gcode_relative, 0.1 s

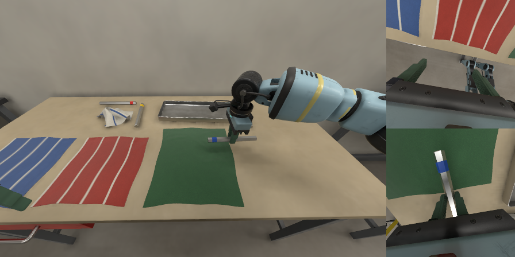R 547 -150 919, 0 0 -100, 100 4 0, 21. L 292 404 1000, 0 0 -100, 0 -100 0, 110. Base. Head 0 43. Camera 207 0 1286, 73 0 -68, 0 -100 0

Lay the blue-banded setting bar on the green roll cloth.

T1 G91 G1 X-0.4 Y21.1 Z0.2 A0.4 B0.2 C-0.3 S0.0
